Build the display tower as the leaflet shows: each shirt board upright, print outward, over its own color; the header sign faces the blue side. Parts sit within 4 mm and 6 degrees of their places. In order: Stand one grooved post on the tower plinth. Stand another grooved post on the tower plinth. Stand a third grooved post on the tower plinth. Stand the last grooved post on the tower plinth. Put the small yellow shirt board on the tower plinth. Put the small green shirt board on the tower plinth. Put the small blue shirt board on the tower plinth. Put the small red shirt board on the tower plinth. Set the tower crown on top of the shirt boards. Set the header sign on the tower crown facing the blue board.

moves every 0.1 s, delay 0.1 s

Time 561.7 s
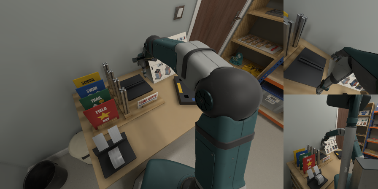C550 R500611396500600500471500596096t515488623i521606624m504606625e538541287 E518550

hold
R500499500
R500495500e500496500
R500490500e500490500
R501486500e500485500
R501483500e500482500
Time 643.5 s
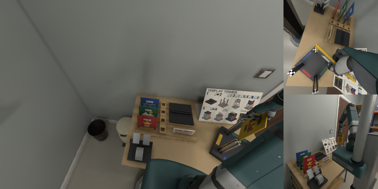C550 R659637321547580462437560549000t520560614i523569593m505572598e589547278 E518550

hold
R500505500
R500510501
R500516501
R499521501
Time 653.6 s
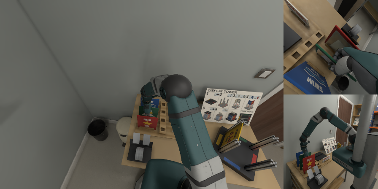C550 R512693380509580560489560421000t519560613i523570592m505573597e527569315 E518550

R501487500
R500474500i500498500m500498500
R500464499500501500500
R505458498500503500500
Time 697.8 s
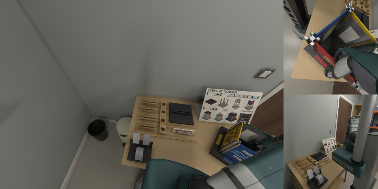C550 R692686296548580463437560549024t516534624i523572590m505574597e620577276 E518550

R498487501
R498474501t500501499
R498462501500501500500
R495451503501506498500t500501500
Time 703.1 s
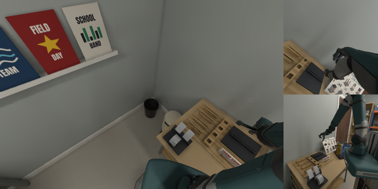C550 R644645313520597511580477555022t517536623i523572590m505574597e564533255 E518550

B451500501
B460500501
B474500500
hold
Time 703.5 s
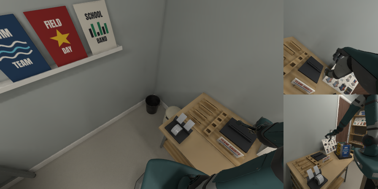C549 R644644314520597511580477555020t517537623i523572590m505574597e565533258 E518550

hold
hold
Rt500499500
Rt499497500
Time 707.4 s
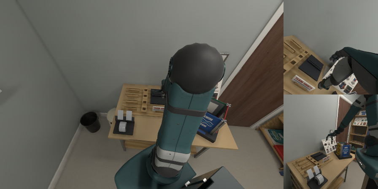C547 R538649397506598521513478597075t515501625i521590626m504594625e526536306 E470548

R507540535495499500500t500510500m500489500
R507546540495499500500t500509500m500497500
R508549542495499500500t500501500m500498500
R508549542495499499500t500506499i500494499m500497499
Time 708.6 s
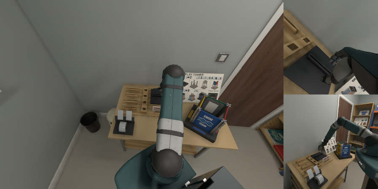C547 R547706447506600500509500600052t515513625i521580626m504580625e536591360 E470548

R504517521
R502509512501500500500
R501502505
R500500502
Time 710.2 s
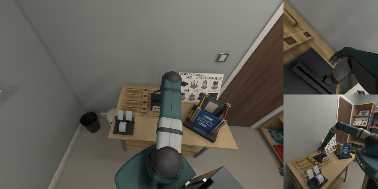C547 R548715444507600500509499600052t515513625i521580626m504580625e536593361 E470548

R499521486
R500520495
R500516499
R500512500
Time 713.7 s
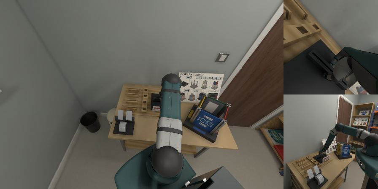C547 R548725438507600499508501600020t514524624i516559625m504559625e537599362 E470548

R501482502
R501474502
R501465504
R501460505
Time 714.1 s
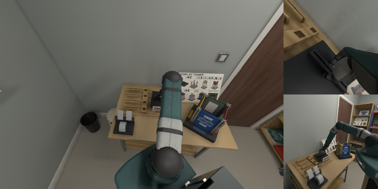C547 R548715440507600499509500600019t516524624i516559625m504558624e536591360 E470548

R501457505t501530490i504479492
R500455504
R500450503
R500447502i494485493m500489495
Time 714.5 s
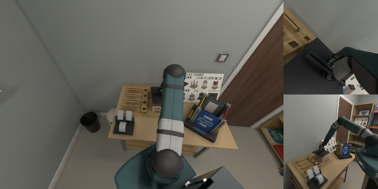C547 R548696441507600499509500600020t512523624i528555625m505561625e535578354 E470548

R501445501
R500446500t506531490
R500445500t507531490i497483493
R501445500
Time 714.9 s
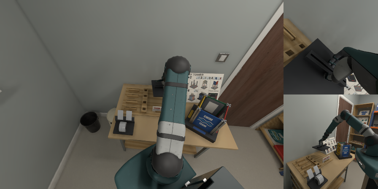C547 R548673442507600499509500600020t513524624i521558625m504560625e534565346 E470548

R504446498i499481492
R510450495500502500500
R524464489500505500500
R538479482500507500500
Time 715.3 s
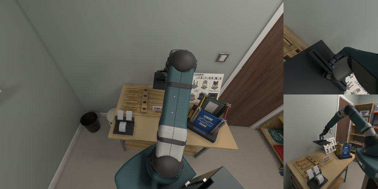C547 R553654439507600499512500599020t516524624i520559626m504559625e534555337 E470548

R546493479499509500500t502530490i500479491
R549501478500509500500
R550506477500509500500
R550506476500509500500i497481492
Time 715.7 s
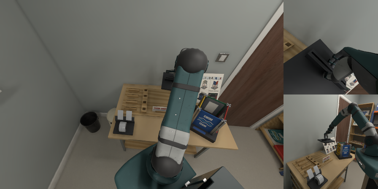C547 R572653430507600498525500597020t516524625i524558626m504559625e541553332 E470548

R551506476500510500500
R550506476500509500500
R550506475499509499500
R550506476499509499500
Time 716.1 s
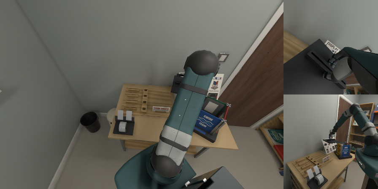C547 R593656421507600497538500593020t516524625i524558626m504559625e548553330 E470548

R551505476500510500500
R550505476500510500500
R549505476500509499500
R547505476500509499500
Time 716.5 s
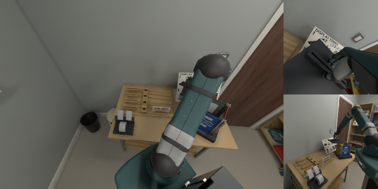C547 R613659411506600496550500586020t516524625i524558626m504559625e556555328 E470548

R541504479500508500500
R534503484500506500500
R524502488500504500500
R516501492500503499500
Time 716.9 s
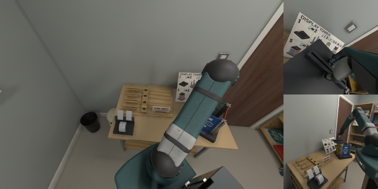C547 R627661404505600495558500581020t516524625i524558626m504559625e562558326 E470548

R508500495
hold
hold
hold
Rt503530489i496480491 B496500500
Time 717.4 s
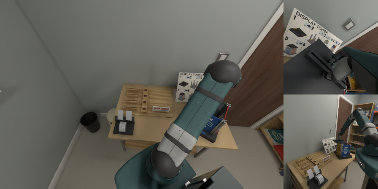C547 R629661403506600496559500581020t516524625i524558626m504559625e563559326 E470548

B484500500
B470500499
B465500499
B472500499
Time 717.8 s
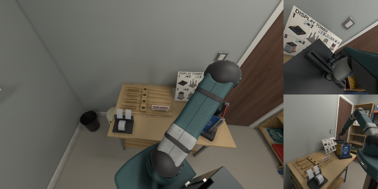C547 R630661403506600495559500581020t516524624i525558626m504559625e565559324 E470548

B486500500
Rt504531490
hold
hold
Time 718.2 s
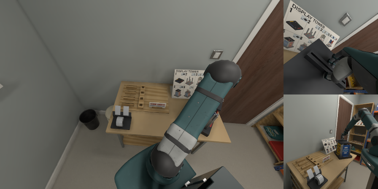C547 R629661403506600496559500581020t516523624i525558626m504559625e564559325 E470548

hold
hold
hold
hold
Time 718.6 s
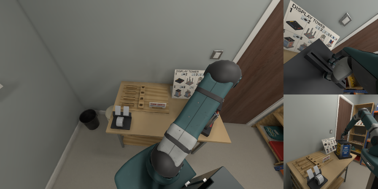C547 R629661403506600496559500581020t516523624i525558626m504559625e563559326 E470548

hold
R499499494500501500500t505531490i495480491
R498500488500502500500
R497500481501503500500
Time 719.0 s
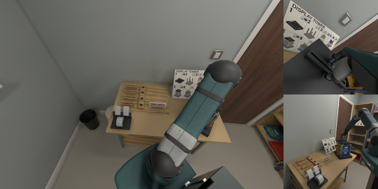C547 R629661402506600496560500580020t516523624i525558626m504559625e563557324 E470548

R497500479501503500500
R497503482
R499505489500502500500
R500507495
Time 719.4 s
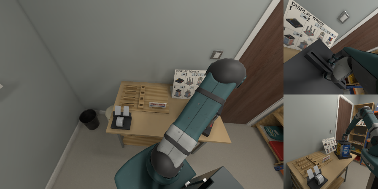C547 R628662394506600497563499578020t517523624i525558626m504559625e562555322 E470548

R500508498
R500509499
R500508500
R500507500
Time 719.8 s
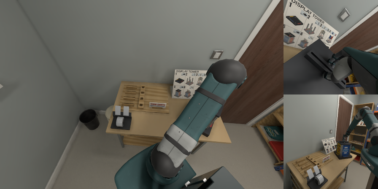C547 R628666394506600497563499577020t517523624i525558626m504559625e564556323 E470548

R499507500
hold
R500501500
hold
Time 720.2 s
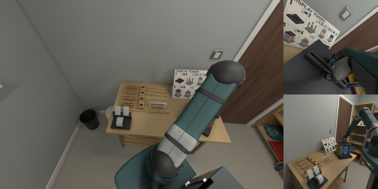C547 R628669394506600497563499578020t516523624i525557626m504559625e564557323 E470548

Rt505531489i495479490
R500500500t504524493i495483492m500492496
Rt501508499i499494498m500497499
Rt501499500i503501500m500501500
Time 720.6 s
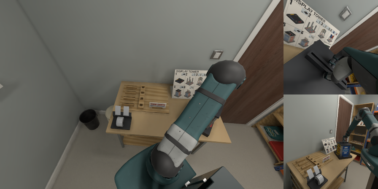C547 R628669394506600497563499578021t515523625i521558625m504559625e564557324 E470548

Rt501497500i503503500m500503500
Rt501496500i502505500m500505500
Rt500489499i501519499m500518500
Rt499492499i499516499m500515500
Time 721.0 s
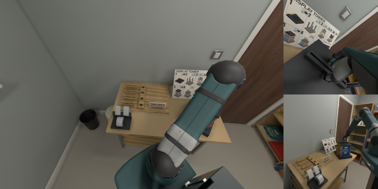C547 R628669394506600497563499577033t516517625i525565626m504566625e564557324 E470548

Rt499499500i498511500m500510500
Rt499504500i497503500
hold
hold
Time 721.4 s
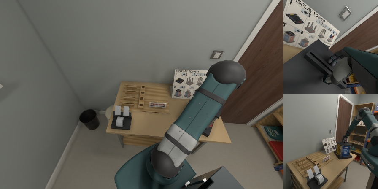C547 R628669394506600497563499577044t515517624i521576625m504576625e564557324 E470548

hold
R499496500t500494500i500506500m500507500
R499492500
R500484500
R500477500
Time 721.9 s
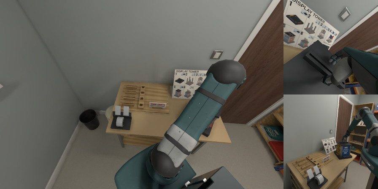C547 R628665394506600497563499577055t515512624i521582625m504582625e563556322 E470548

R500473500
R499474500
R500480500
R500488500
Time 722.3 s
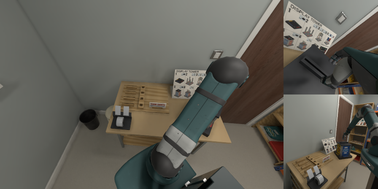C547 R628655394506600497563499577056t515511624i521582625m504583625e560551319 E470548

R500495500
hold
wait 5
Rt505502501i500504500m500501500
Rt529516499i501516499m500512502
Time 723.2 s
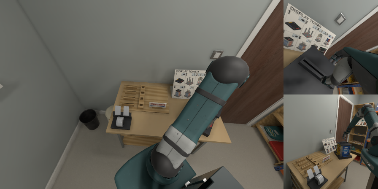C547 R628654394506600497563499577057t516511624i521583625m504583625e559551319 E470548

Rt550540487i503536491m500536499
Rt549561469i504547481m500556486
Rt521571456i504542475m500550480
Rt491558461
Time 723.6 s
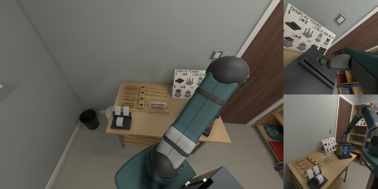C547 R628654394506600497563499577050t574569598i525632609m504637616e559551319 E470548

Rt484534476m501512490
Rt494511491i500501499m501504497
Rt497502500i499483511m500492505
Rt501498502i498459514m500468514
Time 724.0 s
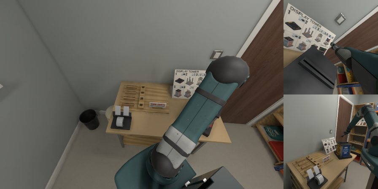C547 R628654394506600497563499577026t562601575i526637603m505647608e559551319 E470548

Rt504495504i497449506m500447509
Rt503496503i498459495m500449498
Rt503496502i499480493m500470493
Ri500492495
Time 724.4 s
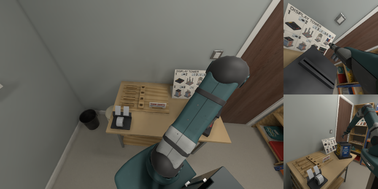C547 R628654394506600497563499577000t563597579i523583607m504588614e559551319 E470548

Rm500496497
hold
R498500501499499500500i499487493m500484491
R494500502498498501500
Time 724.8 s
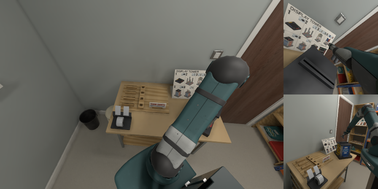C547 R628654394506600496563499578000t564596579i523578603m504581609e559551319 E470548

R485501504495496503500i500491495m500490494
R476502507491492505500i500497498m500497498
R466503510488489506500t499501500i500497498m500497498
R458504513486487508500t497502500i500497497m500496497
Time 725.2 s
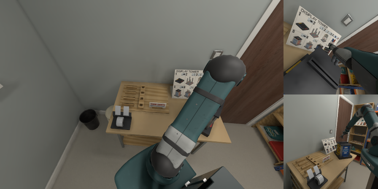C547 R618655396500599485554512583000t564596579i523568598m505570603e557551321 E470548

R453505514484485509500t495503500i500496497m500496497
R450505515483484509500t501499500i500499499m500499500
R449505516483484509500
R449505516483484509500i500501501
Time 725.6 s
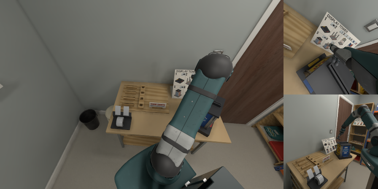C547 R598656401494592462531538587000t563596579i523565595m505567601e553555329 E470548

R453505514484485508500
R459505512486487507500
R469504509489490505500
R480502506493494503500
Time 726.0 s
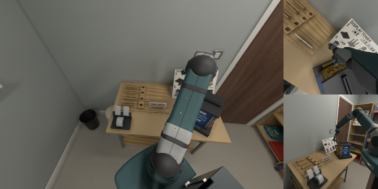C547 R581658405495582443510557582000t565595579i523565596m505567602e550561338 E470548

R489501503496497502500
hold
R499500500
R500500500500500500500
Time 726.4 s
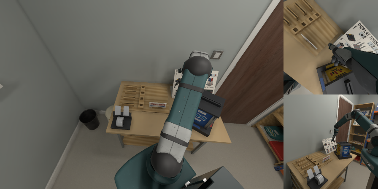C547 R578658406495580440506560580000t565595579i523565596m505567602e549563340 E470548

hold
Rt503496503
Rt500497501
Rt502496501
Rt513489503
hold
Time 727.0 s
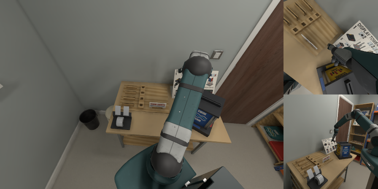C547 R578658406495580440506560580000t569590582i523565596m505567602e549563340 E470548

Rt513489503
Rt512487502
Rt511486502
Rt510487501
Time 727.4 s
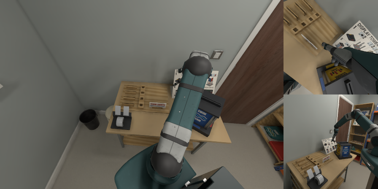C547 R578658406495580440506560580000t586574585i523565596m505567602e549563340 E470548

Rt508488501
Rt507488501
Rt506488501
Rt504489503
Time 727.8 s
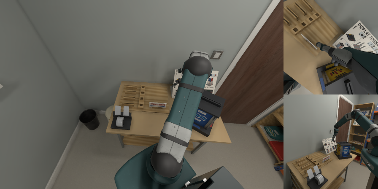C547 R578658406495580440506560580000t595560586i523565596m505567602e549563340 E470548

R498502500t503489502
R495507501500499500500t503490502
R488515503t501493502
R480525505500498500500t502493501
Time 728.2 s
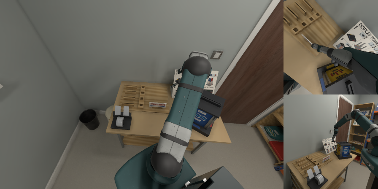C547 R576661406496580440506560580003t598548589i523565596m505567602e548564341 E470548

R473534507500497500500t502489502
R466543508500496500500t502488502
R462548509500496500500t500488503
R460550510501496500500t499488503
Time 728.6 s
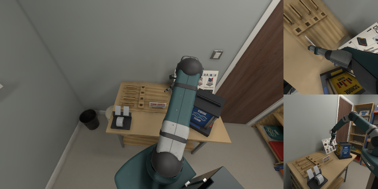C547 R562678409499579439501561579016t599535592i523565596m505567602e544570348 E470548

R460549510501496500500t499489503
R460548510501496500500t500489501
R462544509500497500500t501488500
R467537508501498500500t499489501
